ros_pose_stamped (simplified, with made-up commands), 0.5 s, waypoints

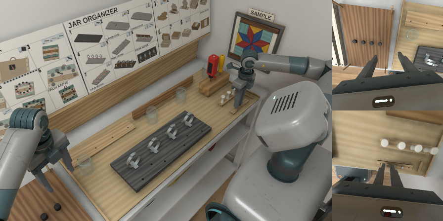R 430 -513 53, 0 0 -100, 0 -100 0, 20. L 564 355 185, 0 0 -100, 26 -97 0, 77. Base. Camera 13 413 887, 52 -51 -68, -70 -71 0
right_pose: {position: {x: 0.4299, y: -0.5134, z: 0.0527}, orientation: {x: 1.000, y: -0.002, z: -0.001, w: 0.001}}
right_gripper: {position: 0.0197}
left_pose: {position: {x: 0.5640, y: 0.3546, z: 0.1851}, orientation: {x: -0.991, y: -0.130, z: -0.002, w: 0.000}}
left_gripper: {position: 0.0767}
base: {forward: 0.0000, left: 0.0000, turn_left: 0.000}

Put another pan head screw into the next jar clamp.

right_pose: {position: {x: 0.4291, y: -0.5139, z: 0.0367}, orientation: {x: 1.000, y: -0.003, z: 0.002, w: -0.002}}
left_pose: {position: {x: 0.5641, y: 0.3546, z: 0.1852}, orientation: {x: -0.991, y: -0.130, z: -0.002, w: 0.000}}
base: {forward: -0.0001, left: 0.0000, turn_left: 0.001}
